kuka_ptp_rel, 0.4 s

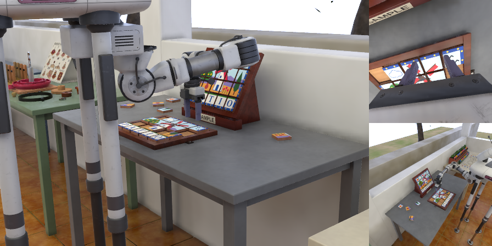R joints 10 102 -96 113 -82 80 90, 560 328 62, 1 0 -100, 19 -98 1, 65. Torso joints 594. Base. Camera -146 -1365 512, 36 90 -25, 93 -37 -3

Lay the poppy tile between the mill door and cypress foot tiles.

PTP_REL {A1 11.86, A2 0.44, A3 -0.15, A4 0.67, A5 0.11, A6 -0.39, A7 -6.42}
